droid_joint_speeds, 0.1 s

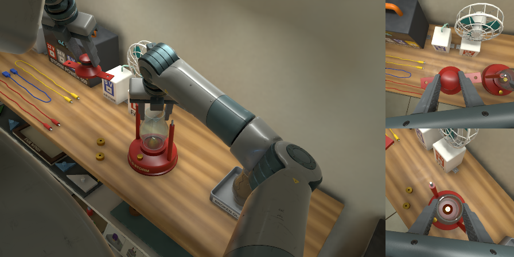R joints 73 -10 -79 85 -126 83 44, 578 280 172, 30 31 -90, 72 -70 0, 55. L joints 84 82 -76 124 -106 86 61, 529 499 268, 37 13 -92, 34 -94 1, 41. Torso joints 768. Camera 44 -220 793, 61 42 -67, 64 -76 11

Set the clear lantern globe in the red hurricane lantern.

[-0.02, -0.01, -0.02, -0.05, -0.02, -0.04, -0.03, 0.60, 0.00, 0.00, 0.00, 0.00, 0.00, 0.00, 0.00, 0.76, 0.000]
